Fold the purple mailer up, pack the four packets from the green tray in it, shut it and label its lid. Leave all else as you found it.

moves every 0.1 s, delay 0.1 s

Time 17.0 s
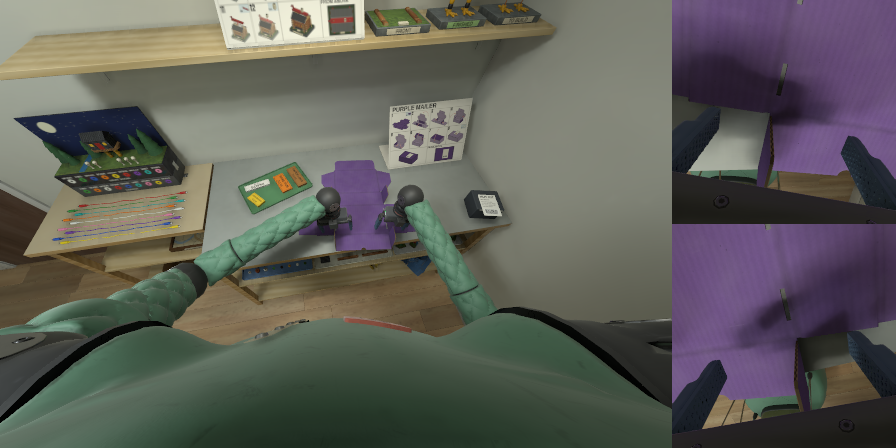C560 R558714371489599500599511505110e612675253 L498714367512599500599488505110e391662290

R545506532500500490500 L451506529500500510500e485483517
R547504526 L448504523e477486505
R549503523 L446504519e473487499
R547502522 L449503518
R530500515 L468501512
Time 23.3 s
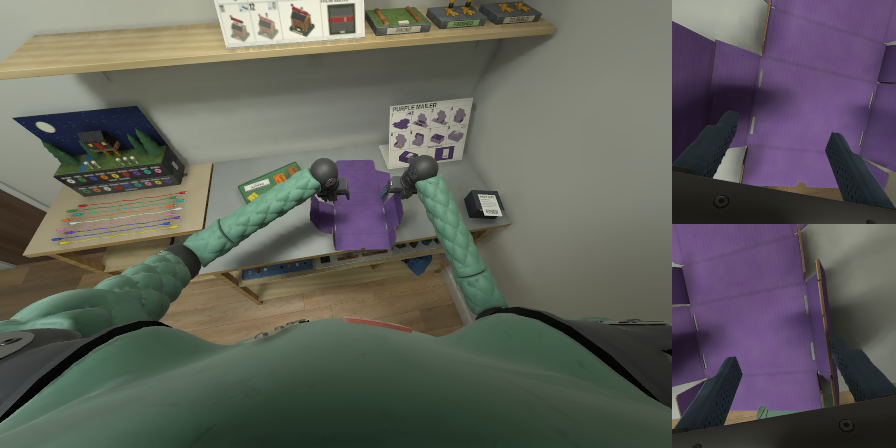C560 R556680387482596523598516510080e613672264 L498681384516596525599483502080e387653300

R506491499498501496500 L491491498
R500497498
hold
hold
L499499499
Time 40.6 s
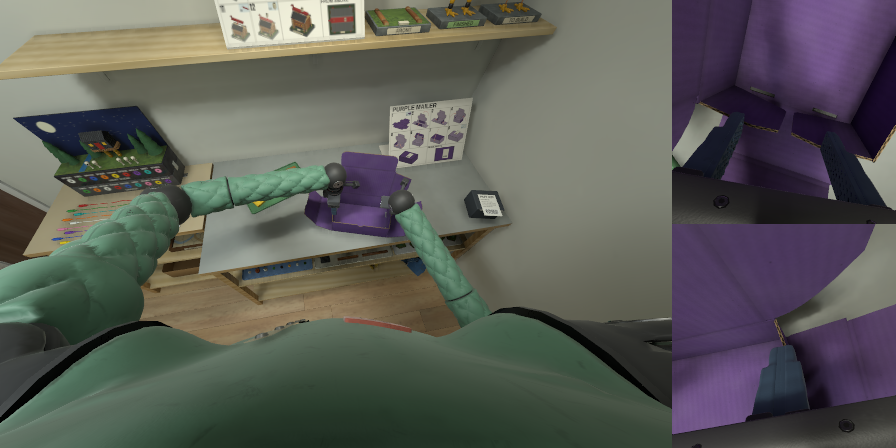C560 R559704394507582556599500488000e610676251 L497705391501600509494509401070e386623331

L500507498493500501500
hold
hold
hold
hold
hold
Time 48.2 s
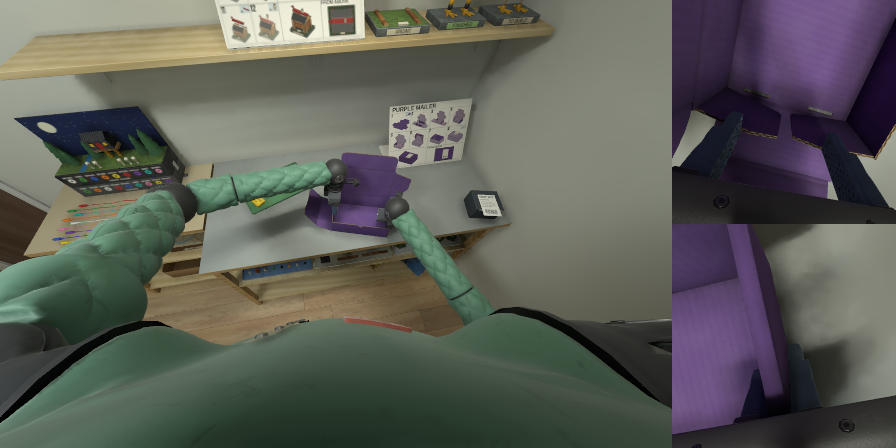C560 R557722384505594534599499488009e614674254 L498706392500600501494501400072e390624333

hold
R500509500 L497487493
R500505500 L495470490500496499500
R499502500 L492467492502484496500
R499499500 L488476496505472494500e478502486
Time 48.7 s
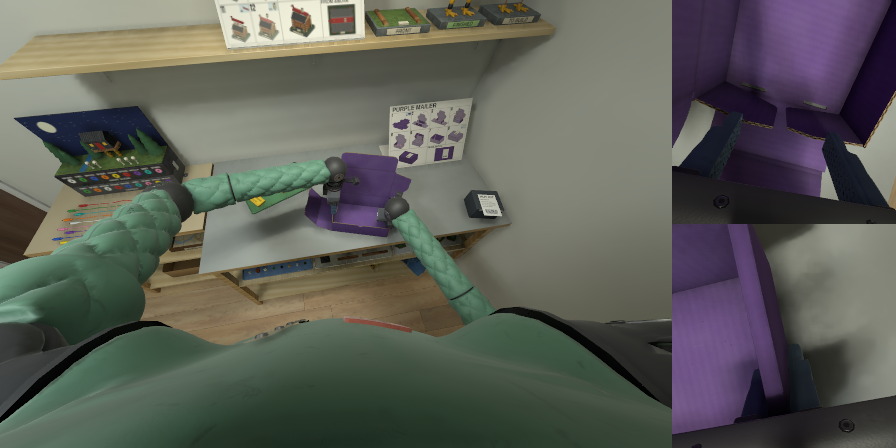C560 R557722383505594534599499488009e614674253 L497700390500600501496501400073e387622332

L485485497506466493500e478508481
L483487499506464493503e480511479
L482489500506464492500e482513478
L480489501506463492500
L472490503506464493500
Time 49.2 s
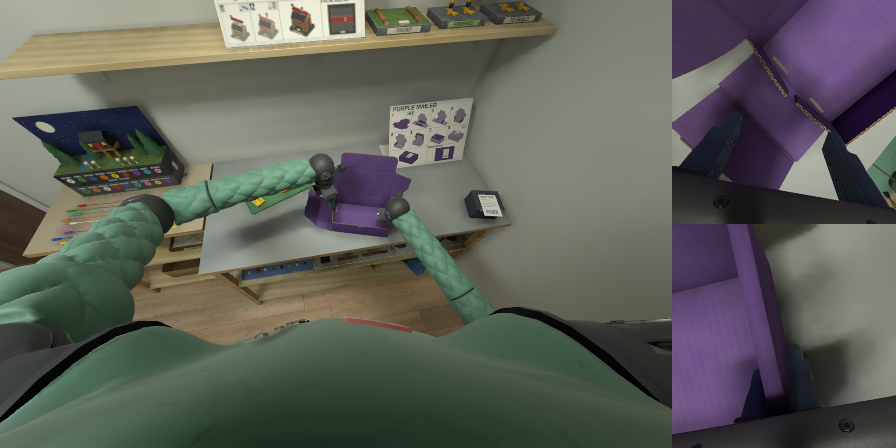C560 R557722382504594534599499489009e615674252 L490691388508599513551507414076e375625321

L464491505505466493500
L454493508505467493500
L447496509506467494500
L444497510506469494500e472501471
L448497509505471494500e476499475
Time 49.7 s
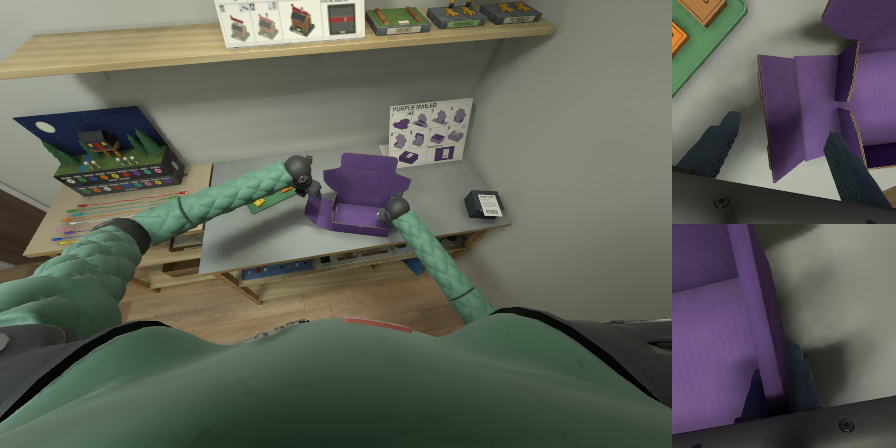C560 R557722382504594534599499488009e615674252 L469688392507596528592504462076e361630305

L465497506503481496500
L488499501
hold
hold
hold
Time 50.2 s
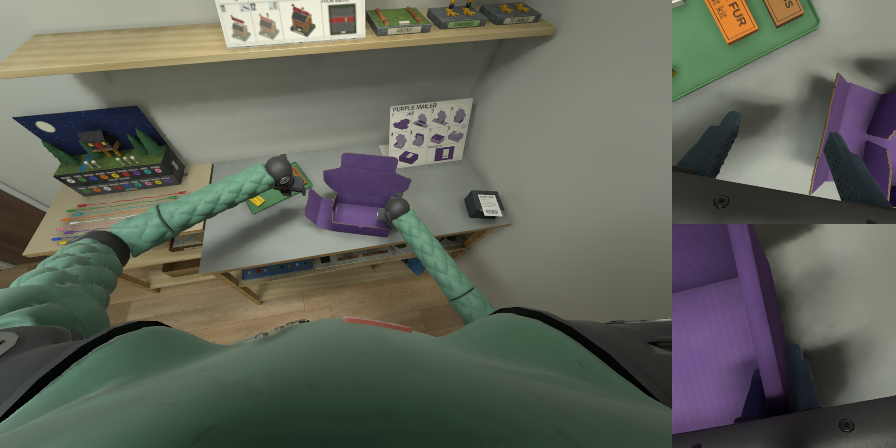C560 R557722383505594534599499488009e615674253 L455687394504594534599500488076e354629298

hold
R502499499
R503499500 L501499498
R502500500 L502499498
hold
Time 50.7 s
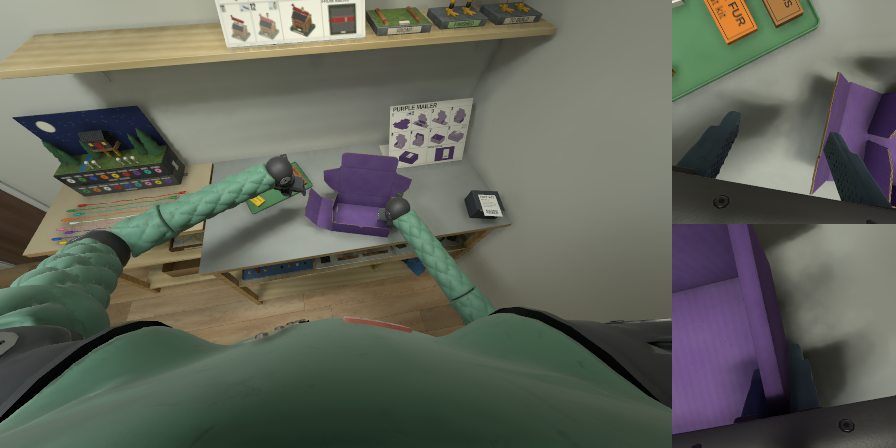C560 R558722383504594534599499489009e615674252 L455687394504594534599500488076e354629298

hold
hold
L499518500500501497497
L498536501500501495495
L501542500499501494500
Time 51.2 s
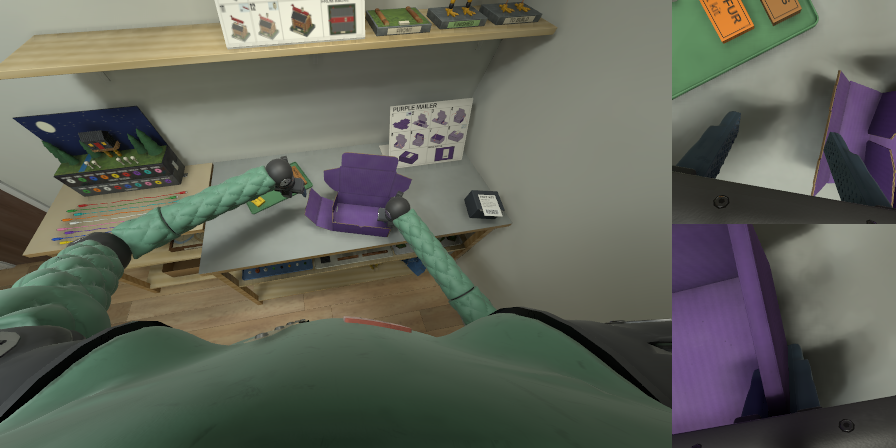C560 R558722383504594534599499488009e615674253 L455692394507594534599498487074e354630297

L507531500500501495505
L514509497501500502500
L521487495501498508500
L531475494501497507500e523502523
L535476495
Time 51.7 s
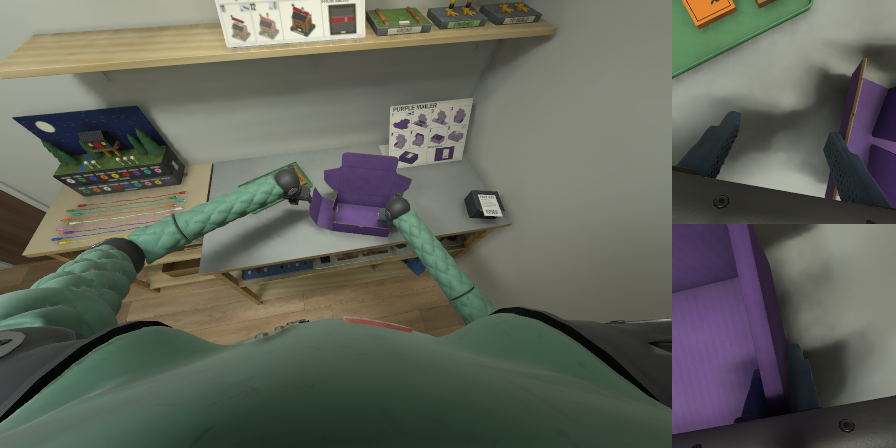C560 R558722383505594534599499489009e615674253 L462699394505594534599499488076e360636296

L539479494
L541484494
L542489494
L542494494e532509517
L542501493e533510516
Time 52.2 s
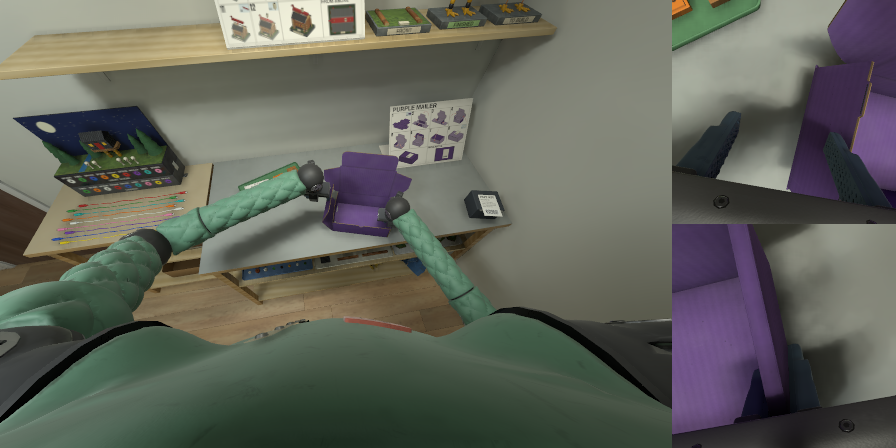C560 R558722383505594534599499488009e615674253 L482691392503594534599500489076e372640305

L540507494
L534512494
L526514495
L517521496
L510525497500501500494
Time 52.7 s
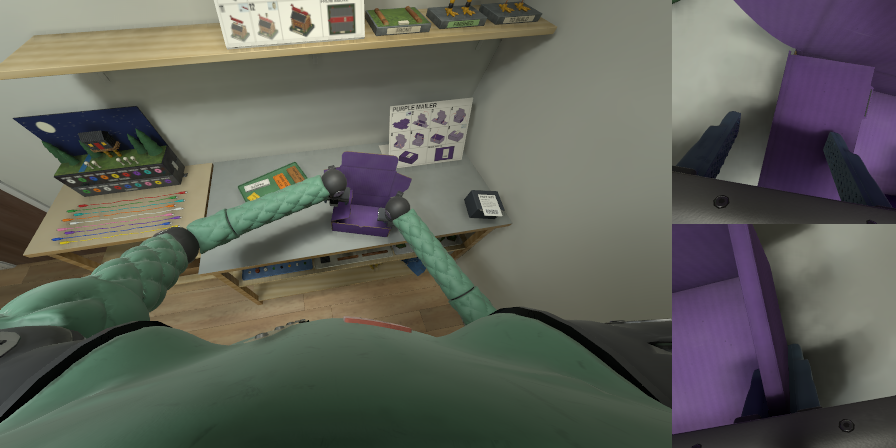C560 R557722383504594534599500488009e614674253 L500697389503594534599501489076e386645310

L505526498
L504524498500500500491e509505499
L503523498
L502523499500500500493
L500522499
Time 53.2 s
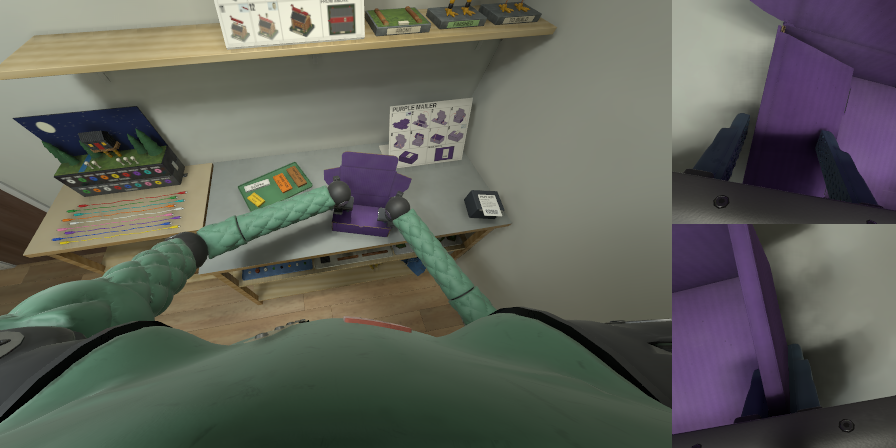C560 R557722383504594534599499488009e614674253 L503710389503594534599500489055e391649308

L499522499500500500496
L498521499
L498519499500500500490
L494512500500500500481
L492504500501500500490
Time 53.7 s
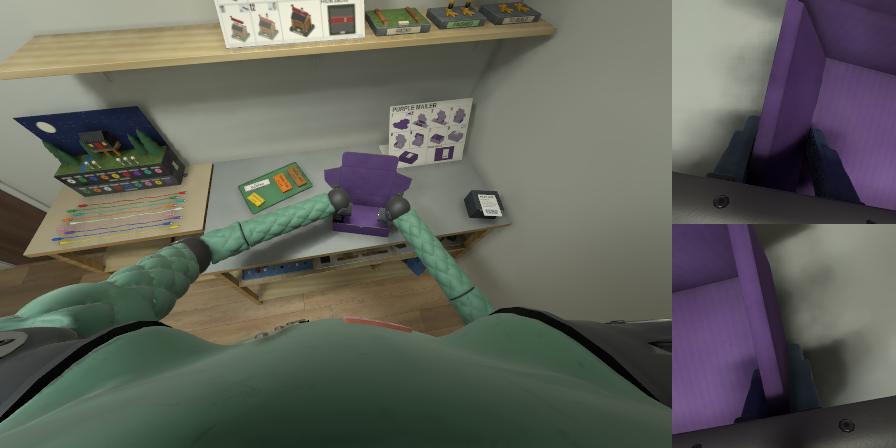C560 R558722383505594533599499488009e615674253 L502720390503594534599500489037e393652306

L490500500501500500490e494496502
L488498500500500500490
L490498501500500501480
L492498501500500501471
hold
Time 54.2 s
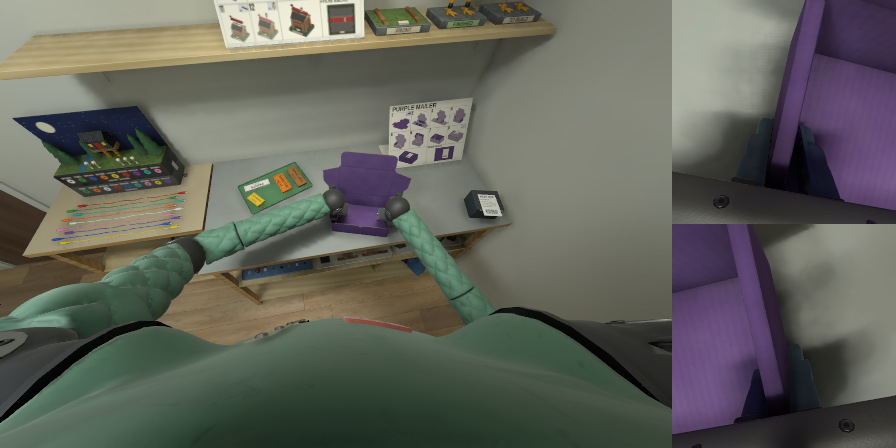C560 R557722383504594533599500489009e614674253 L498720390505594534599499488017e390651305

hold
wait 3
L500500499
L500504499
L500508499
L500513499
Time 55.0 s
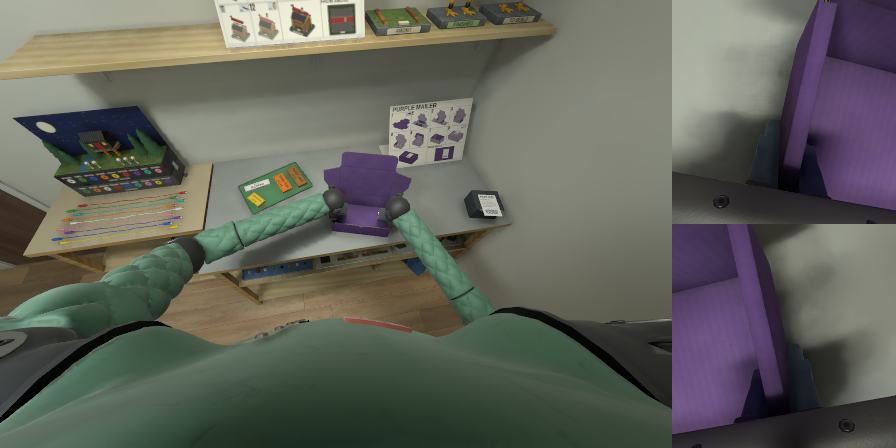C560 R557722383504594533599500489009e615674253 L498720390504594534599500488009e390651305

L500516499
hold
L500511499501499500500
hold
hold
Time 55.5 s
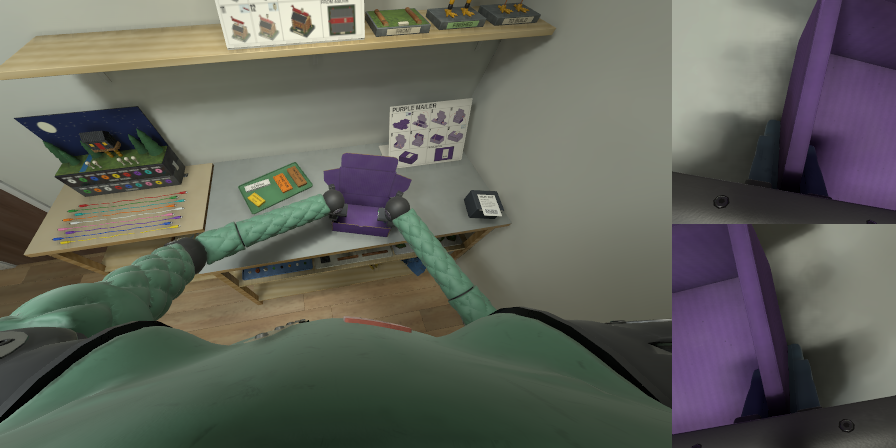C560 R557722384504594534599499488009e614674254 L498722391504594533599500488009e391652306

R500499500501500500510 L500506500501499500510
R500498500501500500521 L500503500501499500521
L500499500
R500497500 L500495500
R500497499 L500495499
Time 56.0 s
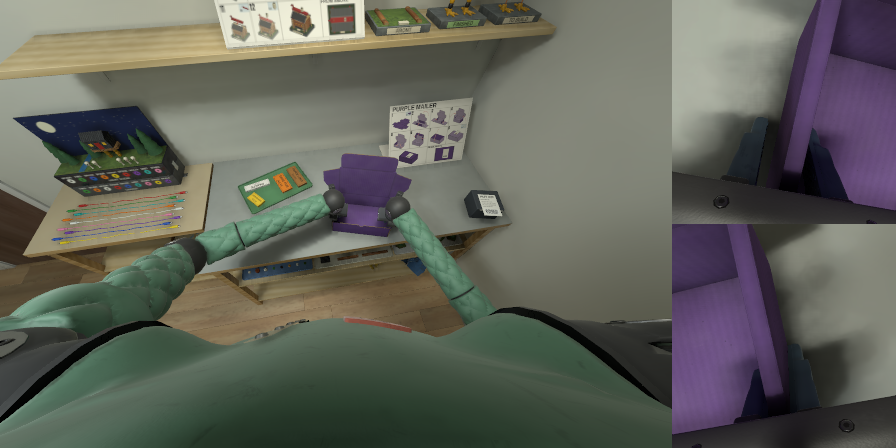C560 R557722383504594533599500489009e614674253 L498722390503594533599500489030e390652305

R500494498 L499493499
R499482498e504497507 L499481498
R499468499 L499467499
R500460500 L500459499e494488511
R500460499500500500503 L499459499500500500503e494487512
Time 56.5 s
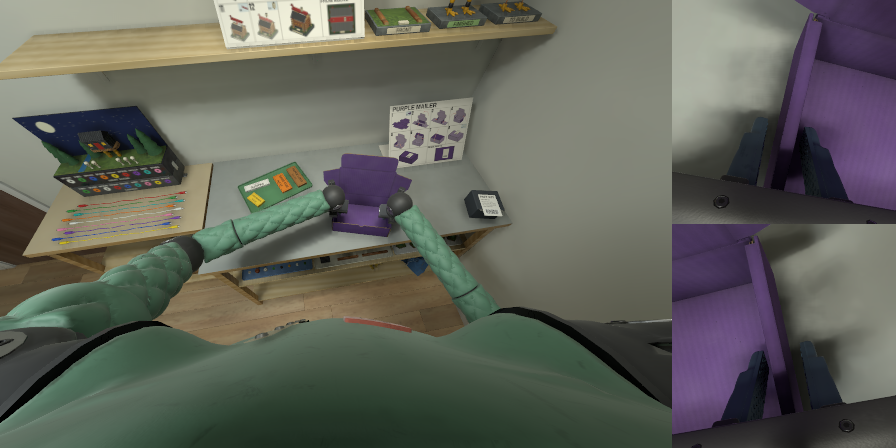C560 R557713383504594534599500488030e617673254 L498713389503594534599501489030e389650305

R499460499 L499459500
R500461499500498499500 L495463501500501500509
R504465498500489499500 L477474508498506501500
R508470497500479500504 L456486515496512502510
R510472497500474500500 L443492519495515503500e462470504
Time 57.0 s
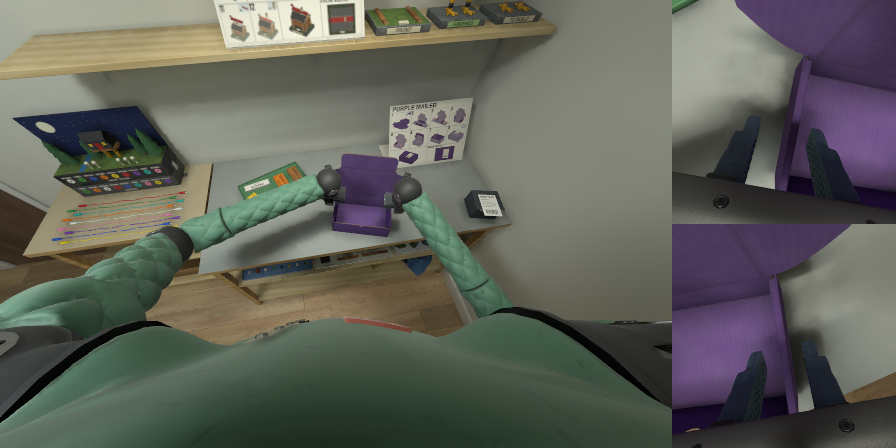C560 R559694382502594535600499498037e621670258 L492696392504595532599501484051e383644309

R511472496500473500500 L440493520495515503510e463468504
R511473496500473500500 L441493520494515503500
R511473495500473500504 L443493520494515503509
R511472496500473500500 L442492520495515504500
R511473495499473501500 L443493519495514504510
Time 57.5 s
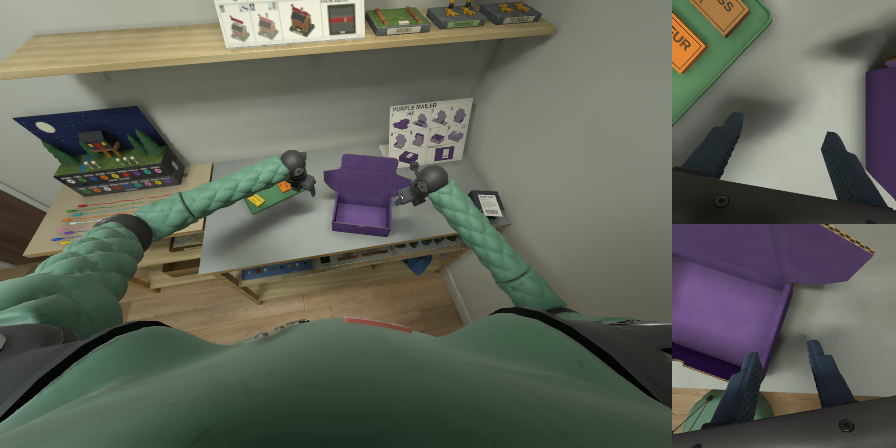C560 R565680381485594532589499546041e642656261 L462693402506598521590504457071e364629309

R511473495499473501500 L443493518495514503500
R512472495500473500503 L442493519495515503509
R511474496500473500500 L442493519495515504500e486477505
R511475497500474500500 L442492519495515504510e490478508
R511477502500474500500 L442492520495515503500e493481508
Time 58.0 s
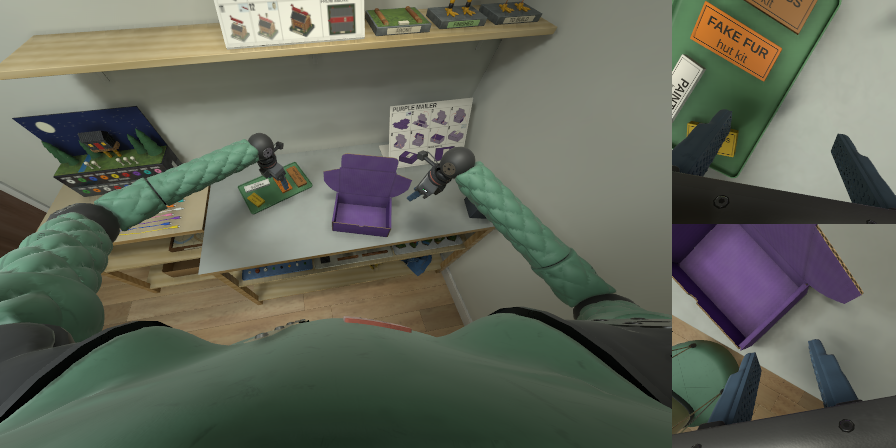C560 R571667379472594520557499582044e658640266 L433690412504599511575504435099e352616308

R511478509500474500500 L441493520494515503510e495483507
R509482524500478500500 L442493520495515504500
R509485537500482500503 L445493518495514504500
R507490544500485500500e479501546 L465495511497509502500
R506492543500487500500 L486497503
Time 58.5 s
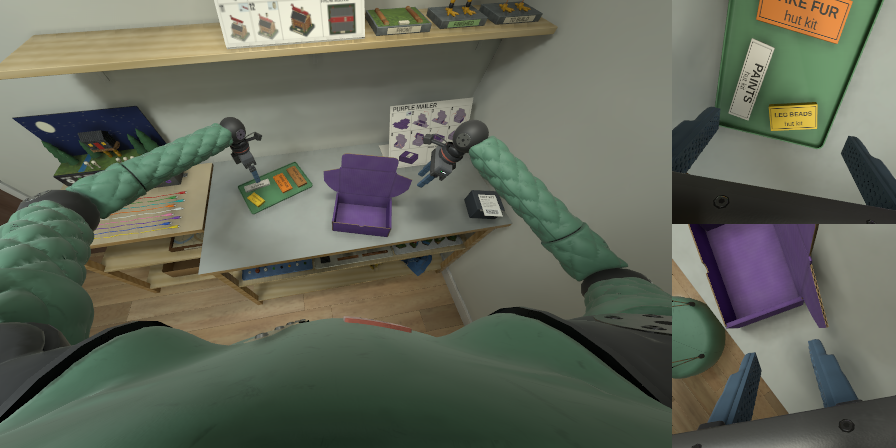C560 R576658390467594508521499598046e661631278 L404687422500600501556500417110e347606310

R503495527500492500500
hold
hold
R501498497501500500500
hold
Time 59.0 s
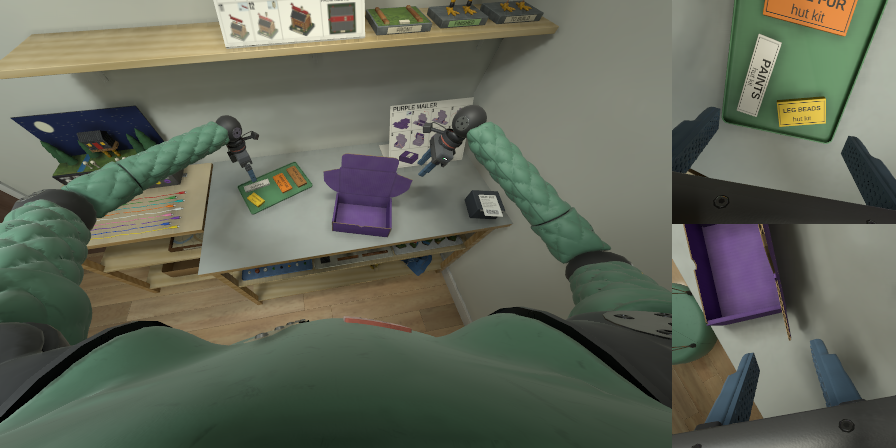C561 R577657399466594504511500599047e656631288 L403686421500600501555500417110e346605309

hold
hold
hold
hold
L499498499
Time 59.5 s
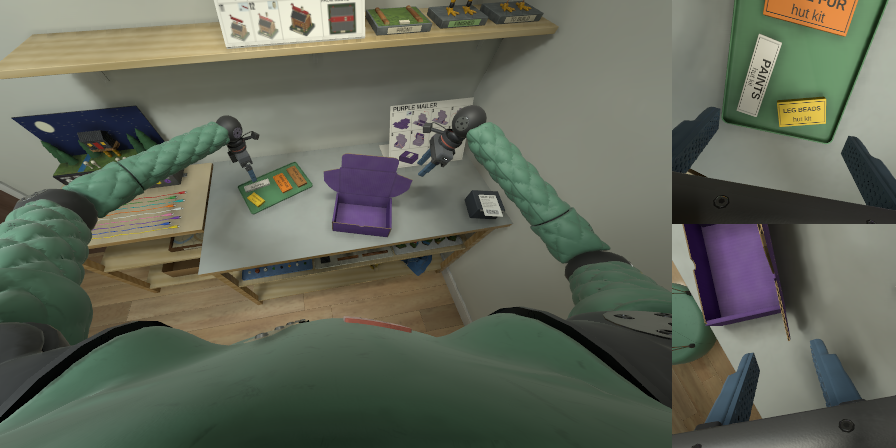C561 R577657400466594504511499599047e656631288 L403687421500600500555500417110e346605309

hold
hold
hold
hold
L508507504500512500495
L515514508500525500489
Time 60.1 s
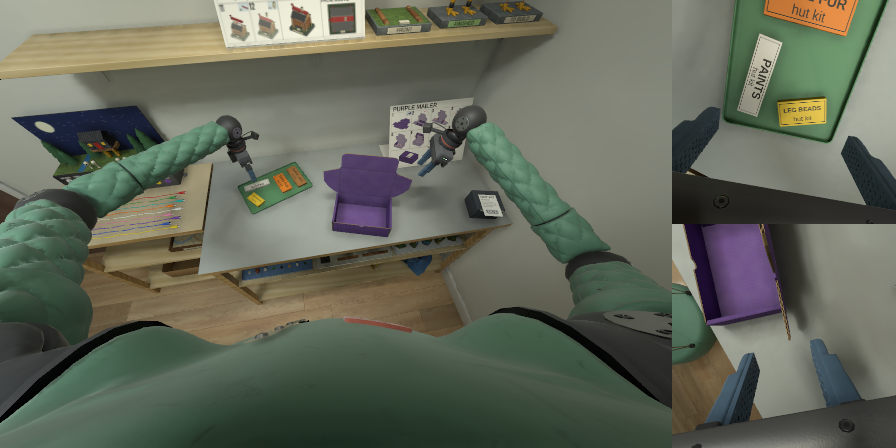C560 R577657400466594505511499599047e656631288 L402687422500600501555500417110e346605309

L520518509500531501500
L518517509500531501495
L519518508500532500500e526505521
L519518509500531500494e527505521
L518517509501530500500e527506520
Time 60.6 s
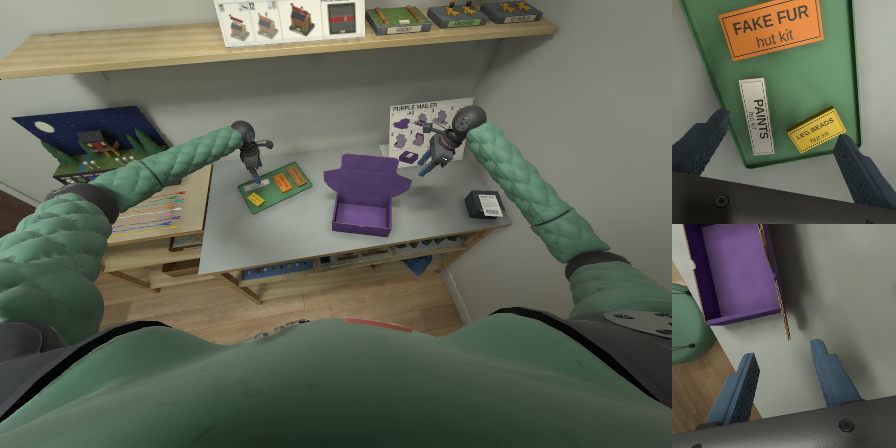C561 R577657400466594505511499599047e656631288 L411696426500600500507500400094e355608317

L519518509501531500495
L517517509500532500500
R499498499 L518518508500532500495
L518518509500531500500
L518518509501530500494
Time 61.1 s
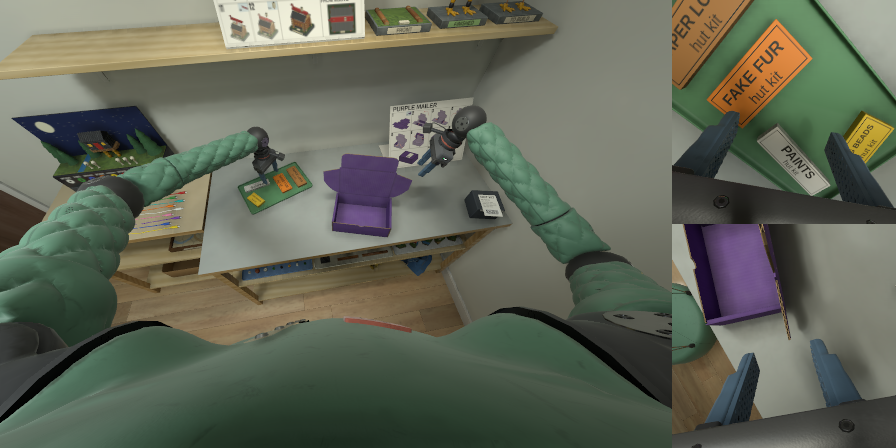C560 R577657400466594505511499599047e656631288 L421706432500600500452500412078e365611324

L519517509501531500500
L516516508500529500500
L510509504500518500500
L503504500
L498508499e514504506
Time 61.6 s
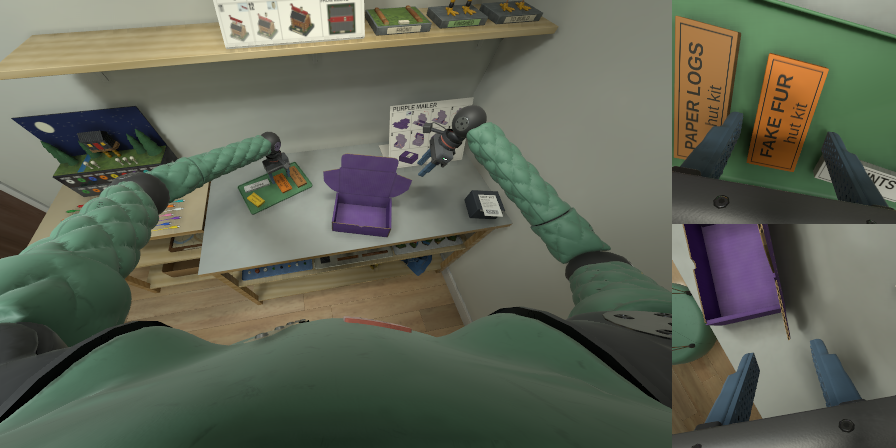C561 R577657399466594505511499599047e656631288 L429715437500600500416500445072e376614330

L499515499e519507507
L500517499
L500514499500500500479
L500508498
hold
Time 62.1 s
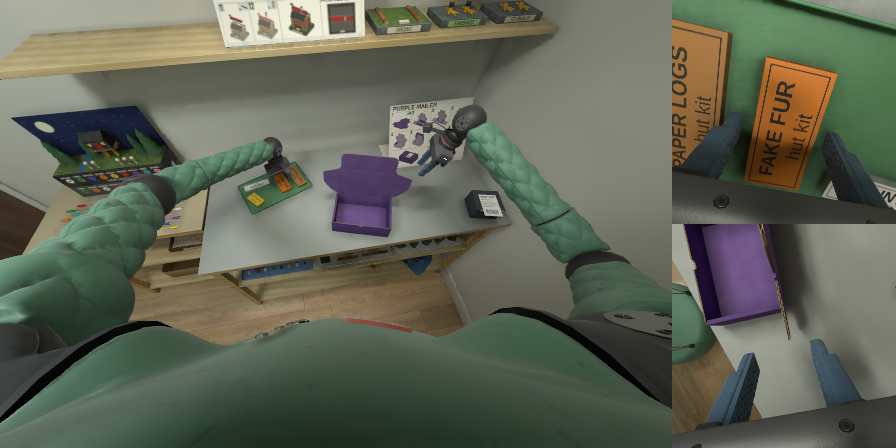C561 R577657400466594505511499599047e656631288 L430722437500600500416500446072e380616331

L499498499
hold
hold
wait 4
L498498498
hold
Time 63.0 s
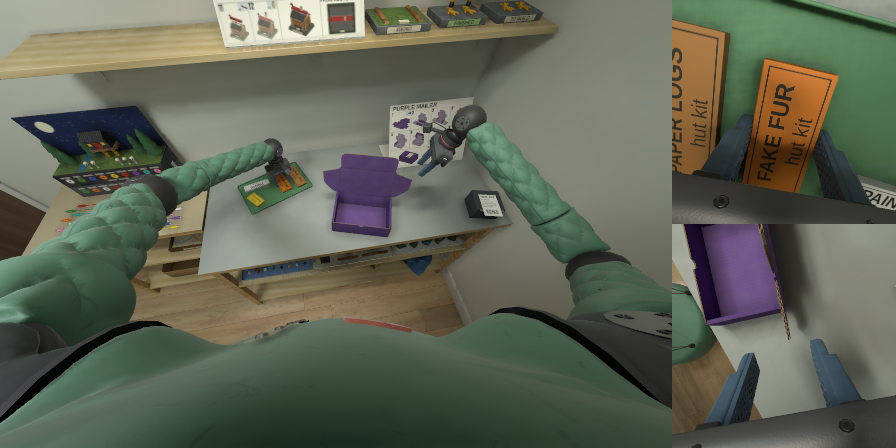C561 R577657400466594505511499599047e656631288 L430723437500600500416500446054e380616330

hold
hold
L501482496
L505467490500498500500
L516461474501493500500
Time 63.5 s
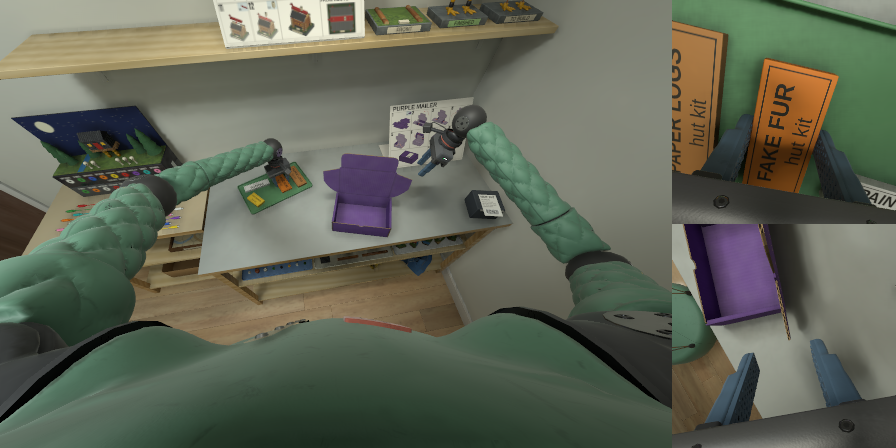C561 R577657399466594505511499599047e656631288 L430721436500600500416500446054e378615330

L528465455500489500500
L534467445500487500500e479496488
L535467444500486500500e484496490
L536468444499486499500e488499491
L536469445499486499500e492502492
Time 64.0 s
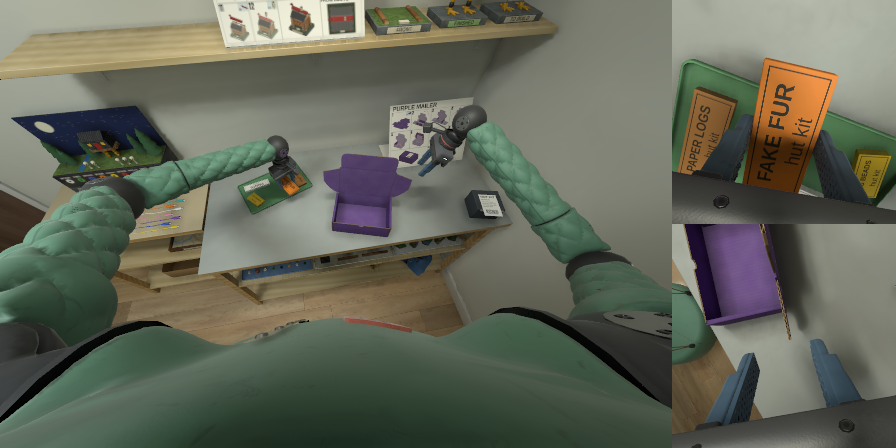C560 R577657400466594505511499599047e656631288 L444702416499600501427500431054e364611323

L538470445499486500500e497504495
L540473449499486500500e503506499
L548481457499485499500
L557490466500485499500
L563500479500486500500
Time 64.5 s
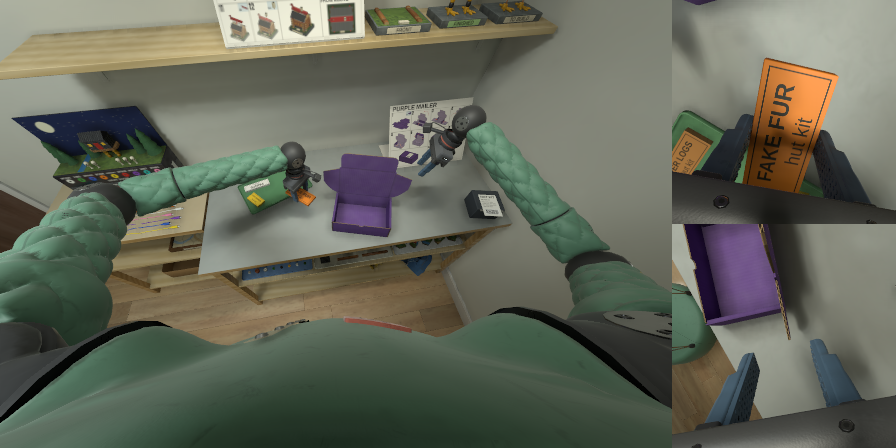C560 R577657400466594505511499599047e656631288 L465689390500600501447500415054e361612320

L565507489499487500500
L566511494499487500500
L565512494500487500500
L565512494500487500500
L563511494500487499500e561518513
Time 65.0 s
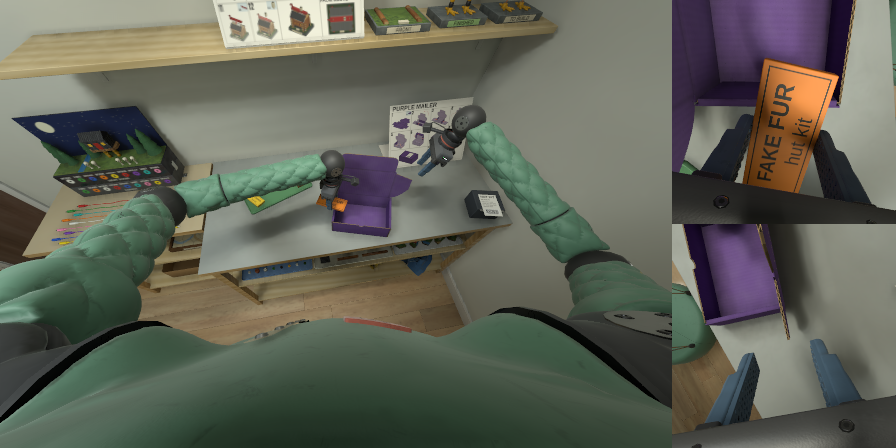C560 R577657400466594504511499599047e655631288 L498693384499600500470500405054e385625328

L561515495501488499500
L554520495501489500500
L534531496
L511539499
L499545499
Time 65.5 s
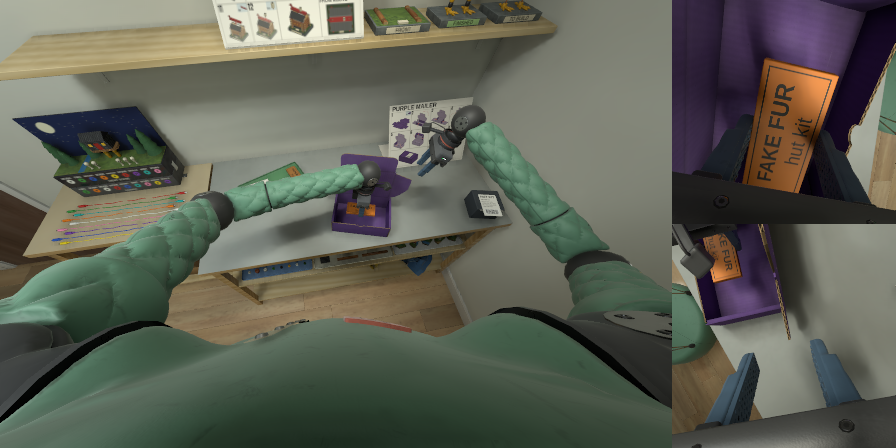C560 R576657400466594505511499599047e654631288 L526703383499600500488500401054e411634332

L497542499
L499531498
L499518499501500499514
L499507500
hold
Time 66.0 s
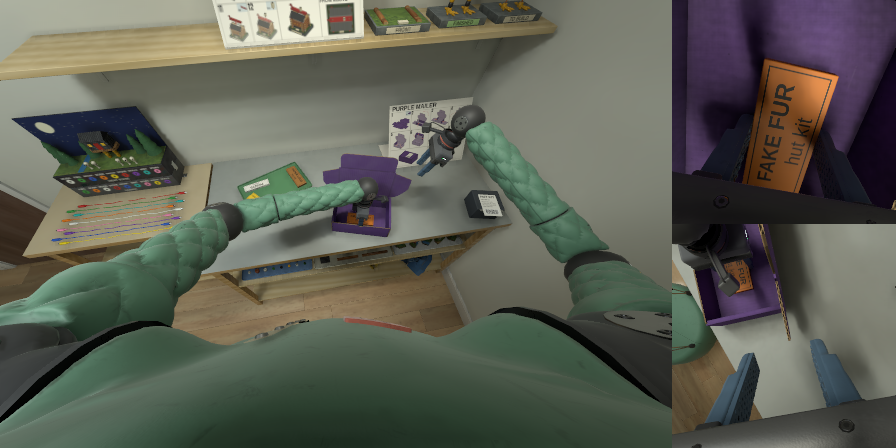C560 R576657400466594505511499599047e655631288 L526722383500600500488500401054e416640327

hold
hold
hold
L499476499e501491509
L499453499
L499440500
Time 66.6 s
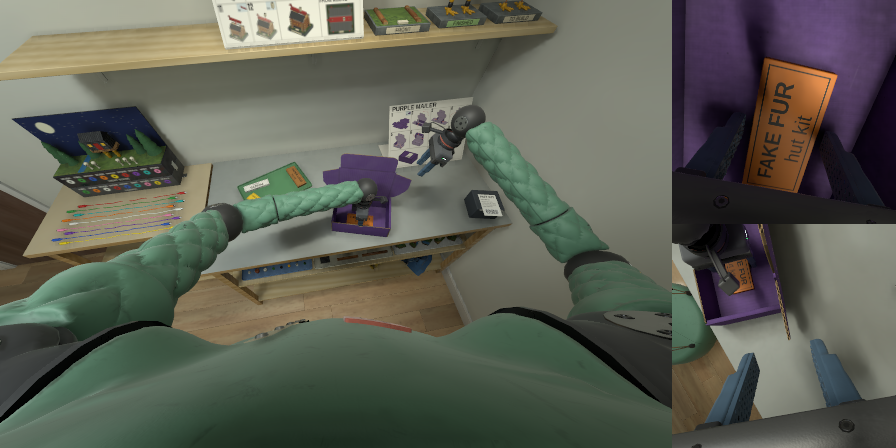C560 R576657400466594505511499599047e655631288 L526720383500600500488500401068e414639328

L494445498
L472457497499504500500
L448469495499509501500
L434481494500512500500
L431484494500512500500e442479490
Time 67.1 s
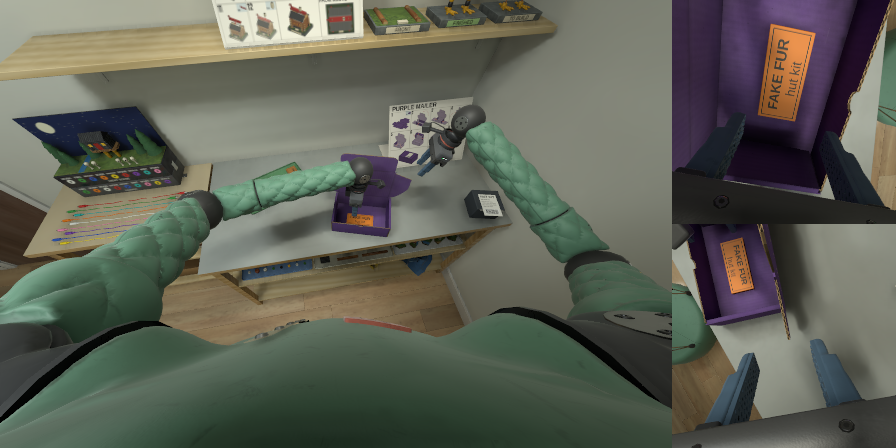C560 R576657400465594505511499599047e654631288 L515696382500600500482500402068e399630331

L429485494500512500500
L432485494500513500497
L431487498499513501500
L435489506499513501500
L441496524500514500500
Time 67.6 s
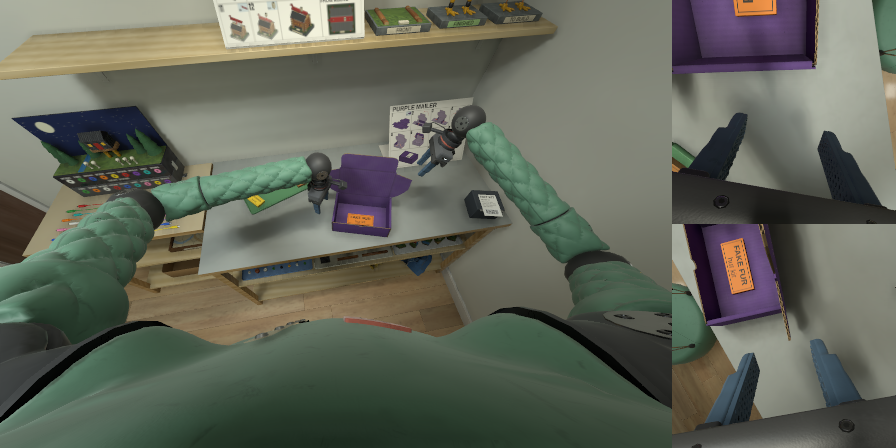C560 R577657400466594505511499599047e656631288 L481688379500600500461500408065e369619322

L453503540500514500500
L467509553500513500500
L477512558500512500500
L481514559500512500500e524494523
L482513560500511500500
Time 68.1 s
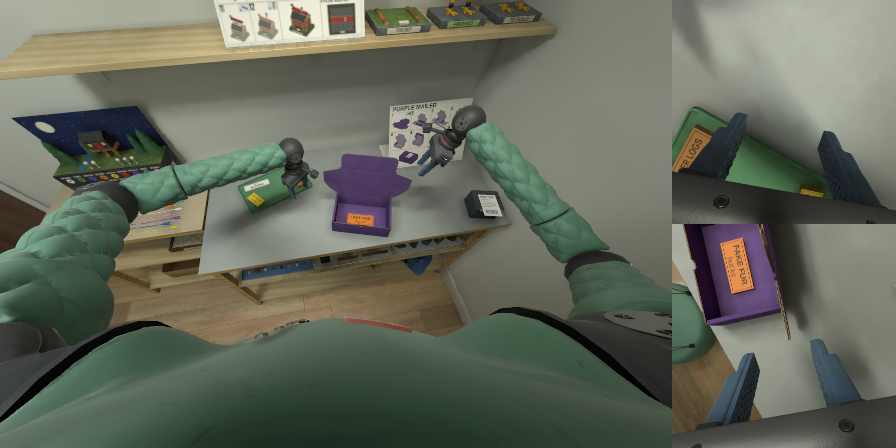C560 R577657400466594505511499599047e656631289 L459691400500600500440500420065e362611322

L482513560501511500500
L482513559501511500500
L481513559501511500500
L482513559501511500497
L482514559501511501500
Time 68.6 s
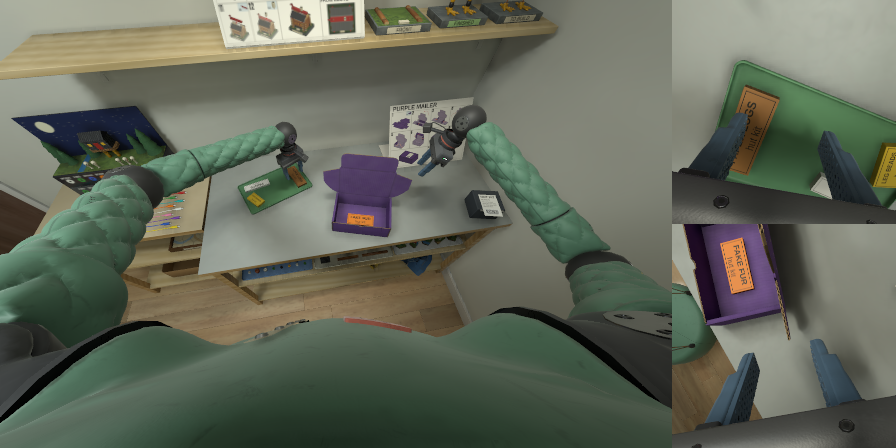C561 R577657400466594505511499599047e656631288 L448699432500600499425500434065e376609333

L483512556501511501500
L490507533501507500500e547497521
L496501512
hold
L499498497
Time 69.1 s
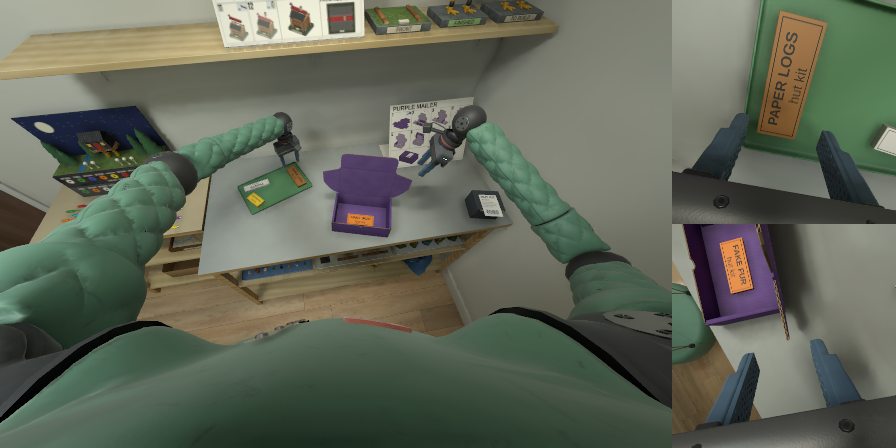C561 R577657399466594504511499599047e655631287 L441704453500600499416500446062e393608341

hold
hold
hold
L505513491
L509525483
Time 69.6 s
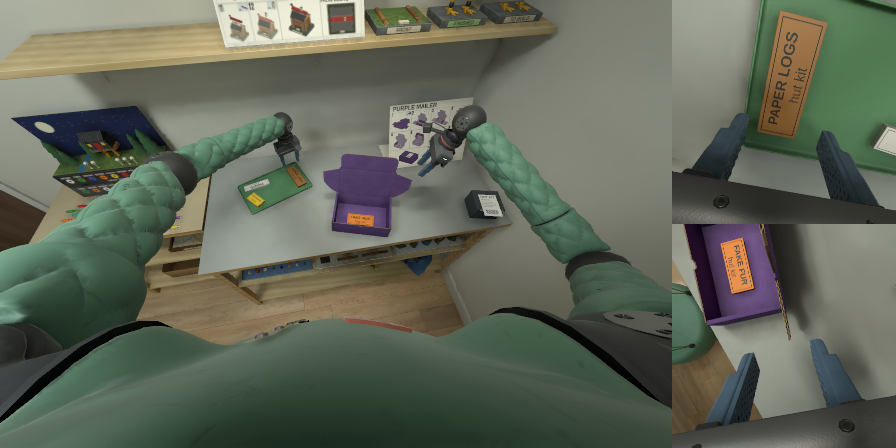C561 R577657399466594505511499599047e656631288 L442704454500600500416500446062e394608342

L510529481
L506523487
L502519492
L500515497
L500515498
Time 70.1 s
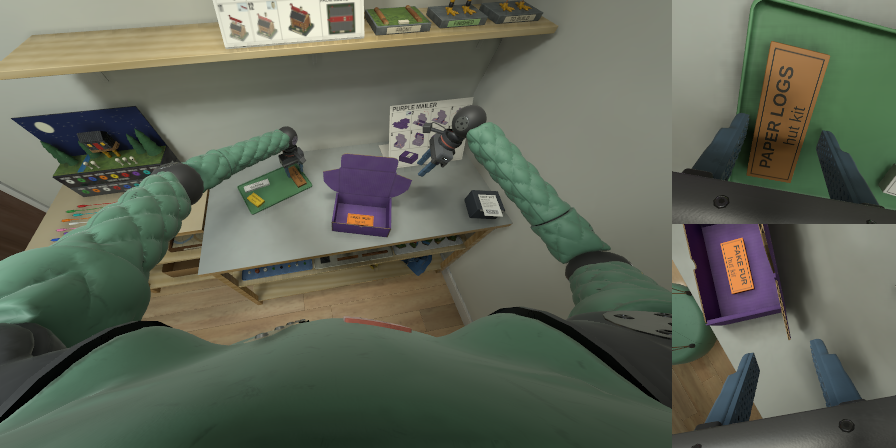C561 R577657399466594505511499599047e656631288 L445717447500600500416500446062e396615339

L500513499
L500508498
L499501499
hold
L499497499501500500485
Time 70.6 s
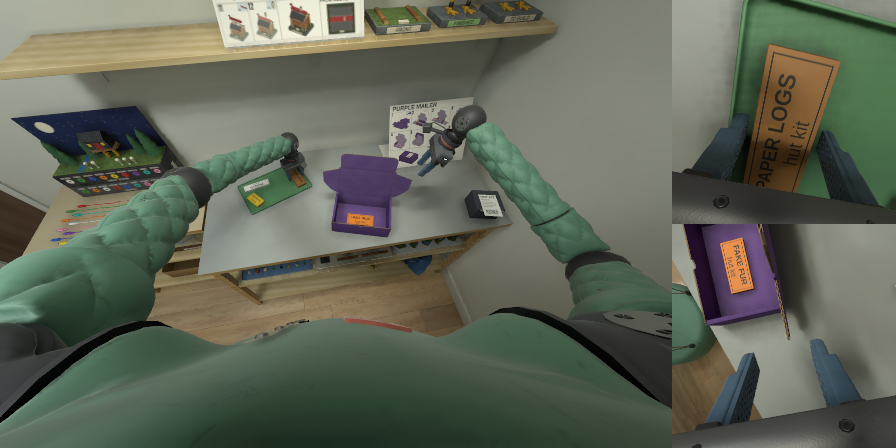C561 R577657399466594505511499599047e656631287 L445723447500600500416500446062e399617339

hold
hold
hold
hold
hold
hold
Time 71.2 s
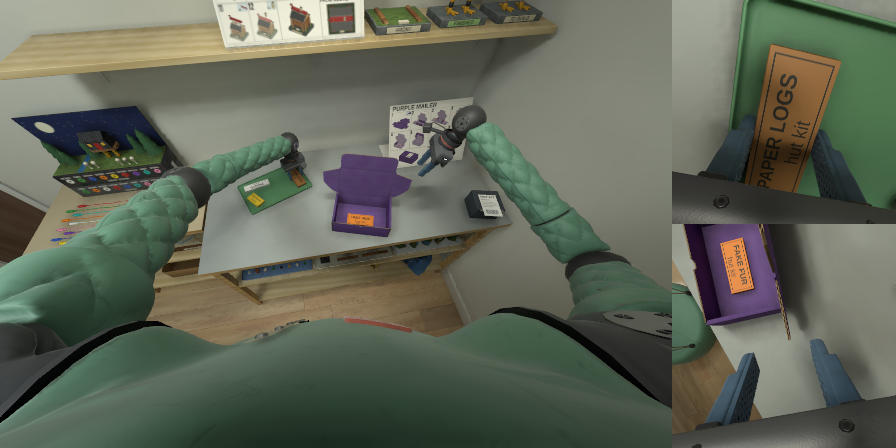C561 R577657399466594505511499599047e656631288 L446723447500600501416500446049e399617339

hold
L500483495500499500500
L501468488500498500500
L505463470500494500500e469488494
L510466450500490500500
L513468438500488500500
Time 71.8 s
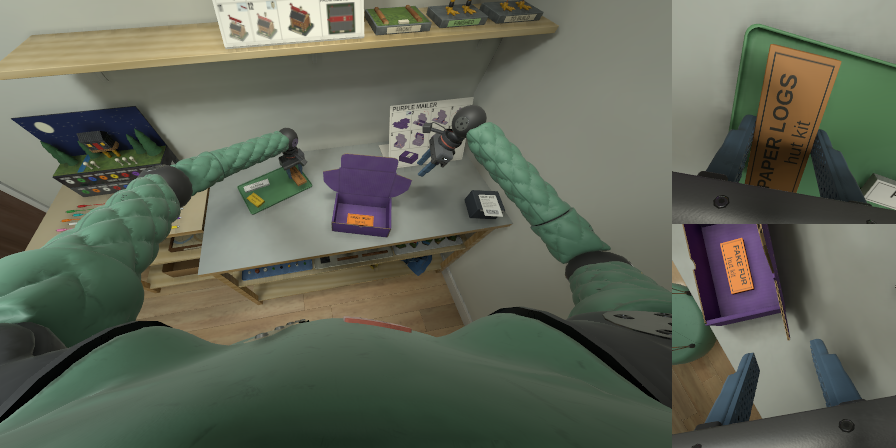C561 R576657399466594505511499599047e656631287 L447712439500600501419500441049e388614336

L514469435499487500500
L515470435499487500500
L515470436499487500500e473498483
L516470434499486499500e476499483
L518470435499486499500e481501485
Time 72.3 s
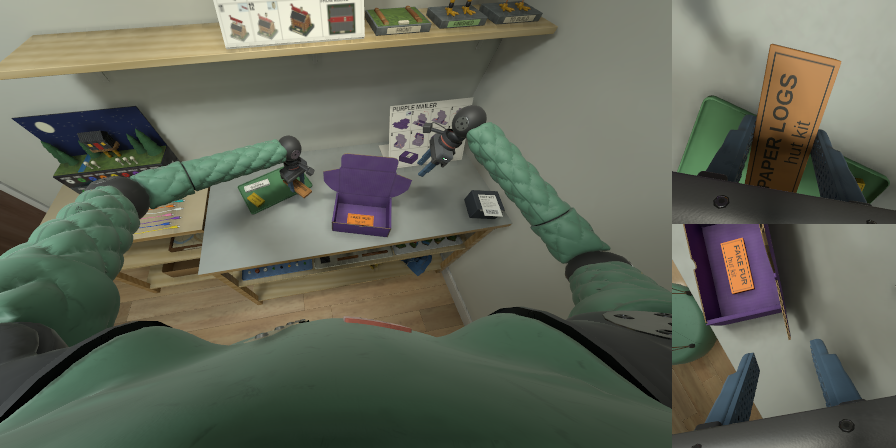C560 R577657400466594505511499599047e656631288 L456696407499600501435500424049e366611325

L529478444499485500500e497508493
L543485454499485500500e515514503
L557496469499485500500e535521513
L563505484499486500500e547523518
L566511493500487500500
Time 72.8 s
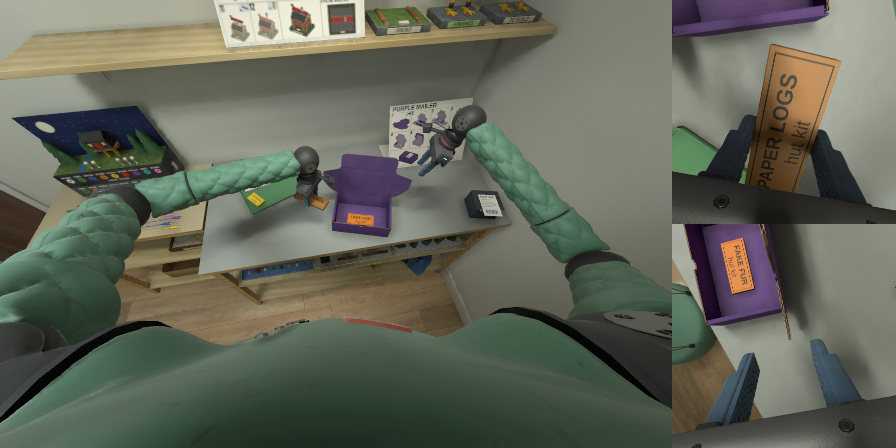C560 R577657400466594505511499599047e656631289 L477689385499600500457500410049e366616322

L565511496500488500500
L566512495500488499500
L564510496500488499500
L563510495500488500500
L560512495501489500500
